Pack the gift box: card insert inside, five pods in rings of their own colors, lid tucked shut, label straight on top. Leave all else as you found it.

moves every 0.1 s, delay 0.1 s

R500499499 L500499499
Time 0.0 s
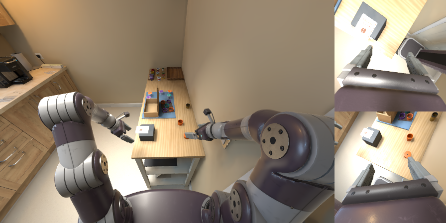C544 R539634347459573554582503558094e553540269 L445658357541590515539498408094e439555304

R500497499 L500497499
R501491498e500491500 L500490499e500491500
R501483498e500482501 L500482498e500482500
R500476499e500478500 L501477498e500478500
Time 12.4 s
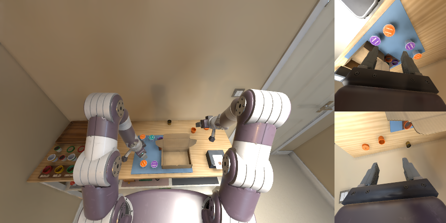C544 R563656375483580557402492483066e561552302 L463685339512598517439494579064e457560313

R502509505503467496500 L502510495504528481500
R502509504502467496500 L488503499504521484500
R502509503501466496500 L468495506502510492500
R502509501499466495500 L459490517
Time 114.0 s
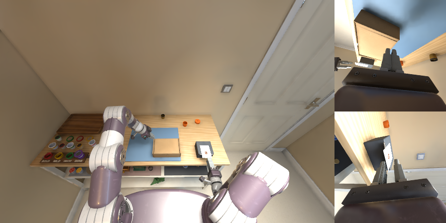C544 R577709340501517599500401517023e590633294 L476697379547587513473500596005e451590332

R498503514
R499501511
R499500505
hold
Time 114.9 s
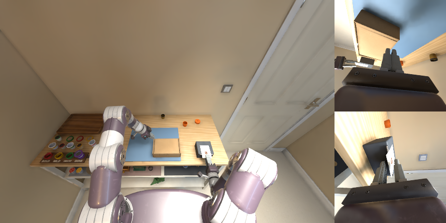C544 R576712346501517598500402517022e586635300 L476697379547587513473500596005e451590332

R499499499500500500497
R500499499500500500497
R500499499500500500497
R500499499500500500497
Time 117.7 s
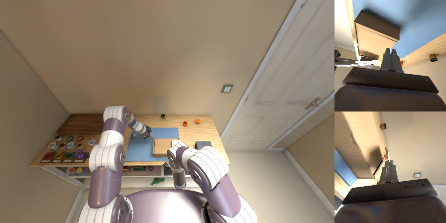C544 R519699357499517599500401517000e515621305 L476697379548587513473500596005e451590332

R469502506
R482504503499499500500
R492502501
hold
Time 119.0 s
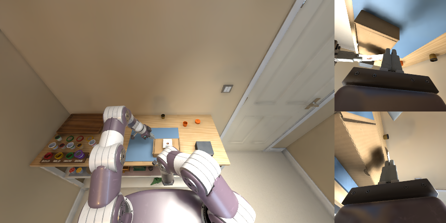C544 R504701360498518598499402518000e507622301 L476697379548587513473500596005e451590332

R498510496 L518502499
R497513496501500501500 L528505499
R497514497 L535507498
R499513497 L539507498500500499500
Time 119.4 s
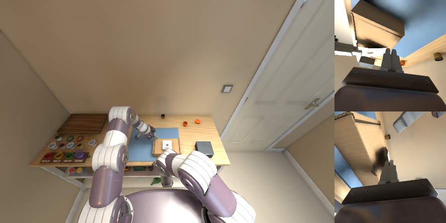C544 R503706359498517599500401517000e506626300 L485699379548587513473500596005e456591333

R500510498 L540508499
R500505499 L536510499
L528512499
L518513499
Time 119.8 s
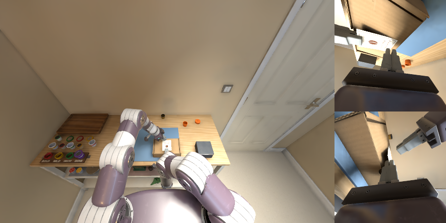C544 R502709359498517599500401517000e505631299 L501704379548587513474500596005e466595333

L510512499
L504509499
L501507499
L500503499
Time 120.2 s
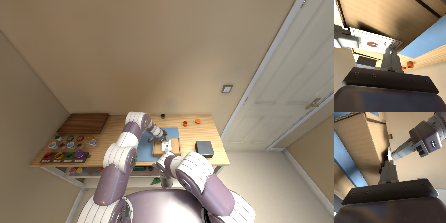C544 R503709359498517599500401517000e505631299 L505709379548587513474500596005e470601334

hold
hold
R501498499500500500508
R501496497
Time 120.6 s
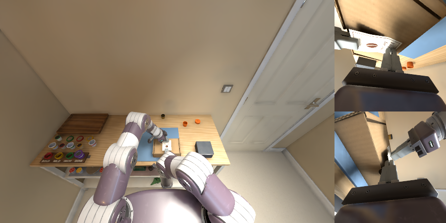C544 R502709359498517599500401517000e505631299 L505709379548586513474500596005e470601334

R501495491
R501494483499497500500
R500494480495488499500
R501495480492480497500
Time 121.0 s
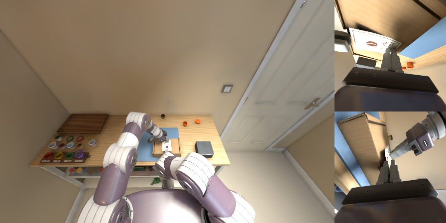C544 R503707354494519598499402519007e505628298 L505709379549586513474500596005e470601334

R503496480490477497500
R503499480490476497500
R502507484492480498500
R501516490494486499500
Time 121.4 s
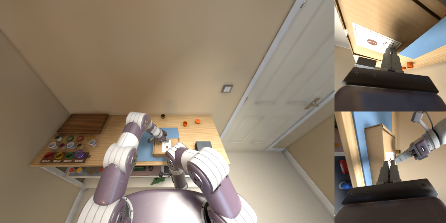C544 R503707346464534587486406531007e515620304 L505709379548587513474500596005e470602334

R501524497496491499500
R500527504499496500500
R500521509
R500512509
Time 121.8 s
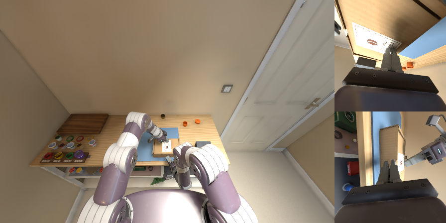C544 R503717346455537581482407533007e523627309 L505709379548587513473500596005e470601334

R501506505
hold
R500499500
hold
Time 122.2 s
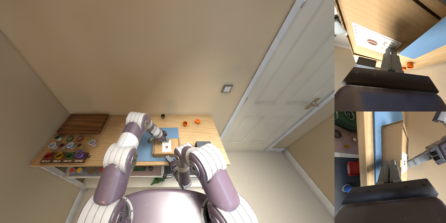C544 R504720348455537581482407533007e525630310 L505709379548587513473500596005e470601334

hold
R500499499
R499499499
hold
hold
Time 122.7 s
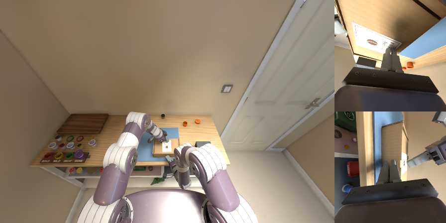C544 R503719348455537581482407533007e524630310 L505709379548587513473500596005e470601334

hold
L501500496
L501500491
L501501487
L500501485
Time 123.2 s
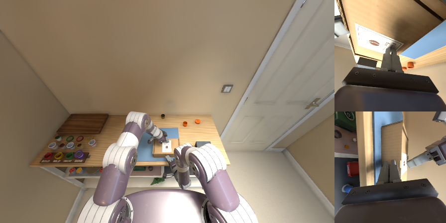C544 R503720348455537581482407533007e524630310 L505709377548586514473500596005e470601334

L500500484
L500500485
L500500485
L500501485
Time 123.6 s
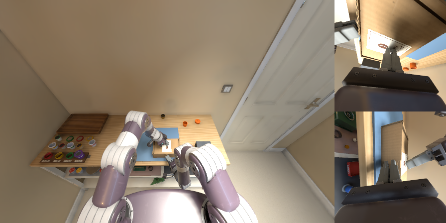C544 R503719348455537581482407533007e524630310 L505710371548586514473500596005e471598333

L500500486
L500500485
L500501485
L500501485
